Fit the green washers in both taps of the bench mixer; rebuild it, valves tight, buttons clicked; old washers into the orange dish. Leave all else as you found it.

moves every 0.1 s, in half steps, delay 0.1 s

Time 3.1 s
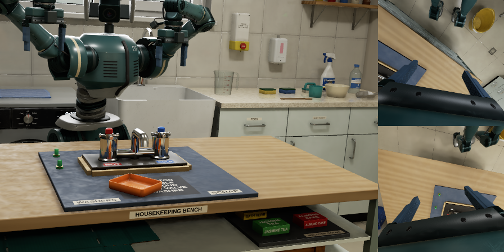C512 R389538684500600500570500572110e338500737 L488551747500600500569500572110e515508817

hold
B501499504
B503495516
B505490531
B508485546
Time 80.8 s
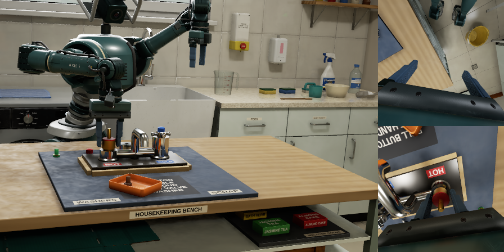C512 R450598629500600500406500466038e385543666 L512551765500600500530500595110e505508838

R500500500500502500490
R500500500500512500490e503490500
R500500500500536500490
R500500500500562500500
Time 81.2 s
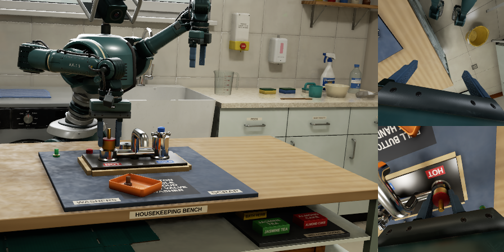C512 R450598629500600500403500478037e385542667 L512551765500600500530500595110e505508838

R500500500500586500500
R500500500500602500500
R500500500500608500500
R500500500500608500500
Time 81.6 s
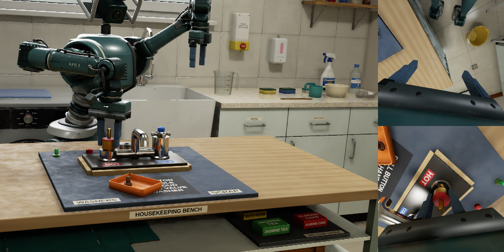C512 R450598629500600500412500547037e385541667 L512551765500600500530500595110e505508838

R502500499498608501500
R502500499498610501500
R502500499500610500500
R502500499500608500500
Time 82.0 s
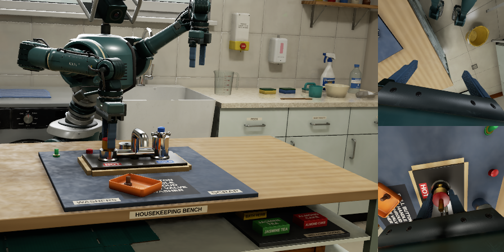C512 R450599629500600500474500596037e385541667 L512551765500600500530500595110e505508838

R502500499498608501500e500488503
R502500499498608501500
R502500499498608501500
R503498497497610500500
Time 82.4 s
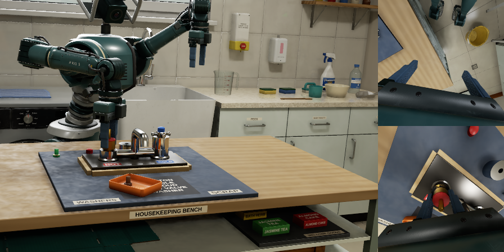C512 R450599630500600501551499586037e385539667 L512551765500600500530500595110e505508838

R502498496497610500500
R502498496498608501500e504486502
R502498496498608501500
R502498496497608503500
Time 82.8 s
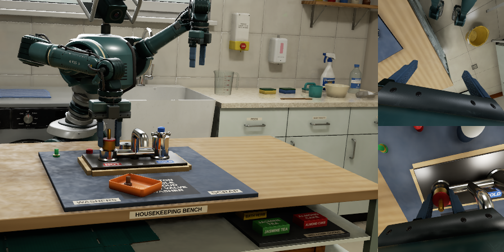C512 R450599630500600501598499522037e386536667 L512551765500600500530500595110e505508838

R502498496497610503500
R500498497498610501500
R499498496498608501500e505480503
R499498496498608501500
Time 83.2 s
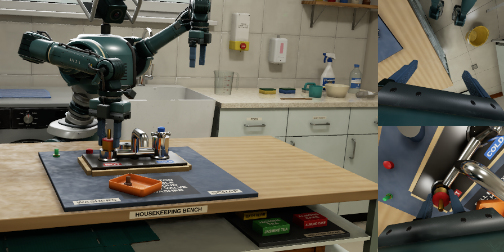C512 R450599630501600501583500444037e386533668 L512551765500600500530500595110e505508838

R499498496498610501500
R500498497498592501500
R500498497498550501500
hold
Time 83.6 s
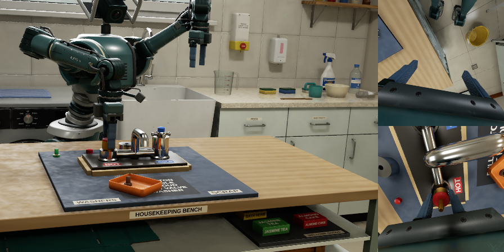C512 R450599630500600500535500406037e387531668 L512551765500600500530500595110e505508838

hold
R500498497500500500510
hold
hold
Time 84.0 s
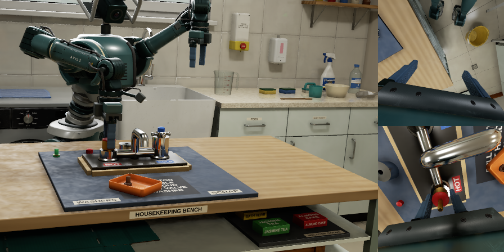C512 R450599629501600500533500406047e387531668 L512551765500600500530500595110e505508838

hold
R497500500498496501500
R500500500500464500500
R500500500500424500500e499506498
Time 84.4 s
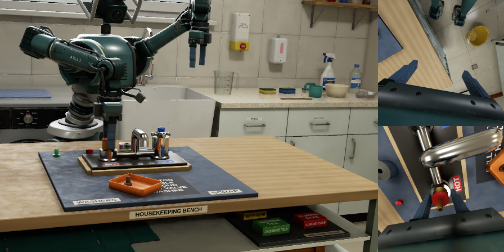C512 R450599629500600500544500410047e387531668 L512551765500600500530500595110e505508838

R500500500500402500500
R500500500501396502500
R500500500501394502500
R500500500500394500500
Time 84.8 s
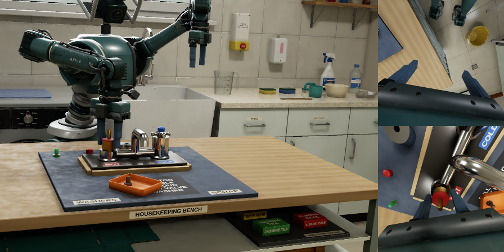C512 R450599629500600500594500465047e386535668 L512551765500600500530500595110e505508838

R498500501500394500500
R500500500502396499500e499508498
R500502500502396499500
R500502500500396500500
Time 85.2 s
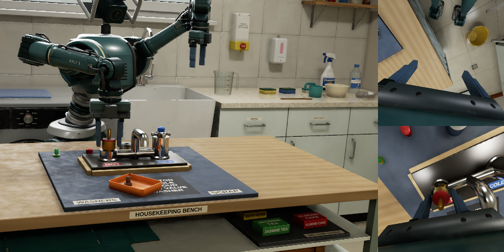C512 R450599629501600500591499541047e385537667 L512551765500600500530500595110e505508838

R500500500500394500500
R500500500500394500500
R500500500500396500500e502502499
R500500503500396500500
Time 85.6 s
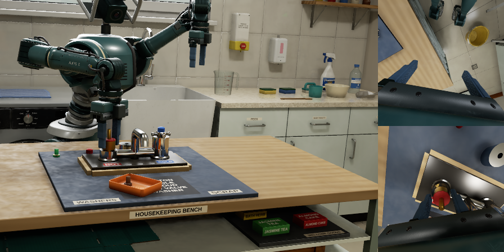C512 R450599629500600500535500594047e385539667 L512551765500600500530500595110e505508838

R500500500500396500500
R500500500500394500500
R500500500500394500500
R500500500500396500500
